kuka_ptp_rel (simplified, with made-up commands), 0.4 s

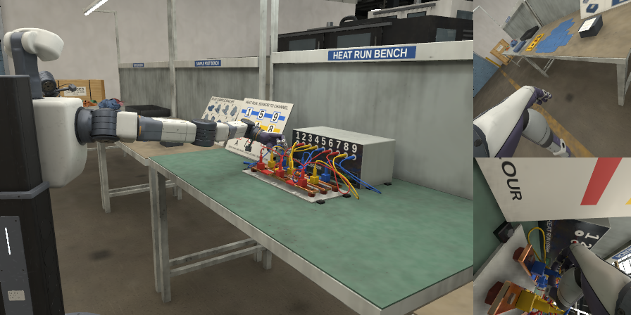R joints 68 67 -66 39 13 -90 24, 354 -858 893, -84 -28 -47, 30 -95 4, 3, tips 16 34 106, 18 59 108, 6 45 63, -10 43 56, -22 41 51. L joints 89 36 -65 105 61 -97 60, 582 128 1003, 0 0 -100, -100 0 0, 96, tips 15 12 123, 21 -106 124, 4 -106 125, -13 -107 122, -28 -104 102. Torso joints 569. Base. Camera -1149 -610 1252, 97 -3 -23, -3 -100 0

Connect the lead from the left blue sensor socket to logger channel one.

R: PTP_REL {A1 3.04, A2 -0.38, A3 3.00, A4 2.91, A5 2.23, A6 -1.24, A7 -1.71}
R: GRIP(5.7)
R: SET_thumb({thumb_x 1.1, thumb_y -0.2, thumb_z -0.1})
R: SET_index({index_x 0.0, index_y 1.2, index_z 0.1})
R: SET_middle({middle_x 0.0, middle_y -0.5, middle_z 5.6})
R: SET_ring({ring_x 0.1, ring_y -1.7, ring_z 3.8})
R: SET_little({little_x 0.2, little_y -1.0, little_z 3.5})
L: PTP_REL {A1 -0.02, A2 0.06, A3 0.01, A4 0.06, A5 0.01, A6 0.02, A7 0.01}
